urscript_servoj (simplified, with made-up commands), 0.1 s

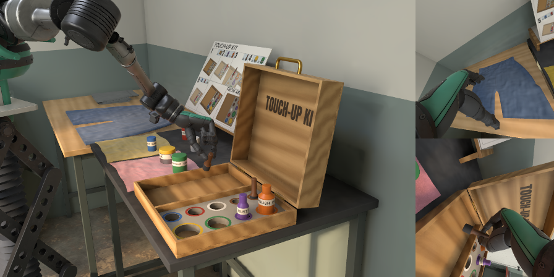R joints 20 93 -61 116 13 -66 71, 330 -550 113, -18 -57 -80, 94 -35 3, 1, tips 15 36 124, 16 60 125, 6 44 66, -10 41 59, -22 41 53. L joints 67 71 -48 116 -112 82 -141, 479 287 383, 0 0 -100, -100 1 0, 96, tips 15 12 123, 21 -106 124, 4 -106 125, -13 -107 122, -28 -104 102. Torso joints 385. Base. Camera -451 -1261 509, 70 64 -31, 66 -75 -3
right: servoj([0.3455, 1.6297, -1.0566, 2.0211, 0.2265, -1.1440, 1.2436])
right: rq_move(252)
right: set_thumb([0.015, 0.036, 0.124])
right: set_index([0.016, 0.060, 0.125])
right: set_middle([0.006, 0.044, 0.066])
right: set_ring([-0.010, 0.041, 0.059])
right: set_little([-0.022, 0.041, 0.053])
left: servoj([1.1771, 1.2358, -0.8389, 2.0264, -1.9609, 1.4379, -2.4546])
left: rq_move(0)
left: set_thumb([0.015, 0.012, 0.123])
left: set_index([0.021, -0.106, 0.124])
left: set_middle([0.004, -0.106, 0.125])
left: set_ring([-0.013, -0.107, 0.122])
left: set_little([-0.028, -0.104, 0.102])
set_torso([0.385])
set_base([0.000, 0.000, 0.0000])

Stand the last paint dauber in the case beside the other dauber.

right: servoj([0.3168, 1.6256, -1.0786, 2.0157, 0.1115, -1.1722, 1.2256])
right: rq_move(255)
right: set_thumb([0.016, 0.043, 0.123])
right: set_index([0.016, 0.055, 0.124])
right: set_middle([0.006, 0.044, 0.065])
right: set_ring([-0.010, 0.041, 0.060])
right: set_little([-0.021, 0.040, 0.054])
set_base([0.000, 0.000, 0.0001])
